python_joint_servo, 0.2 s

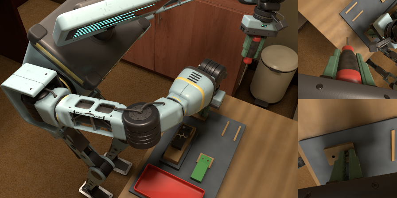R joints 132 0 -98 81 -79 83 -10, 485 79 891, 0 1 -100, 100 0 0, 7. L joints 143 43 -87 78 -62 98 -13, 562 231 1089, 0 -34 -94, -82 -54 20, 29. Torso joints 341. Base. Camera 652 -632 1821, -31 56 -77, 88 48 0
right.servo_j([2.301, -0.007, -1.712, 1.416, -1.371, 1.449, -0.168])
right.gripper.move(0.007)
left.servo_j([2.496, 0.748, -1.512, 1.368, -1.076, 1.704, -0.224])
left.gripper.move(0.029)
torso.move(0.341)
base.move(0.000, 0.000, 0.000)

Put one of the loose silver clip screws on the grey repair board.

right.servo_j([2.295, -0.007, -1.717, 1.417, -1.376, 1.444, -0.167])
right.gripper.move(0.000)
left.gripper.move(0.000)
